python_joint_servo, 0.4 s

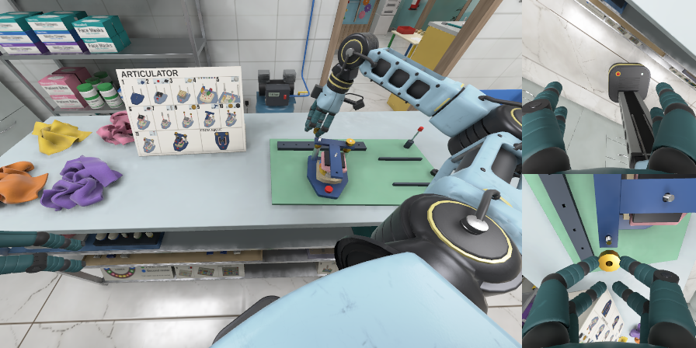R joints 88 90 -76 99 -80 90 55, 436 -451 160, 17 17 -97, -71 70 0, 22, tips 19 -18 131, 19 19 131, -19 12 129, -19 -11 129. L joints 125 65 -101 128 -65 98 -27, 350 216 214, 0 0 -100, 0 -100 0, 112, tips 19 66 131, 19 -66 131, -19 -66 131, -19 66 131. Torso joints 676. Base. Head -33 50. Camera 117 -43 512, 54 -35 -76, -55 -84 0
right.servo_j([1.543, 1.568, -1.329, 1.736, -1.398, 1.579, 0.966])
right.gripper.move(0.022)
right.move_thumb(0.019, -0.018, 0.131)
right.move_index(0.019, 0.019, 0.131)
right.move_middle(-0.019, 0.012, 0.129)
right.move_ring(-0.019, -0.011, 0.129)
left.servo_j([2.185, 1.131, -1.760, 2.227, -1.139, 1.706, -0.469])
left.gripper.move(0.112)
left.move_thumb(0.019, 0.066, 0.131)
left.move_index(0.019, -0.066, 0.131)
left.move_middle(-0.019, -0.066, 0.131)
left.move_ring(-0.019, 0.066, 0.131)
torso.move(0.676)
base.move(0.000, 0.000, 0.000)
head.move(-0.580, 0.868)

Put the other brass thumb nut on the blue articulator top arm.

right.servo_j([1.514, 1.611, -1.349, 1.740, -1.383, 1.538, 0.923])
right.gripper.move(0.007)
right.move_thumb(0.019, -0.014, 0.129)
right.move_index(0.019, 0.011, 0.128)
right.move_middle(-0.019, 0.013, 0.129)
right.move_ring(-0.019, -0.012, 0.129)
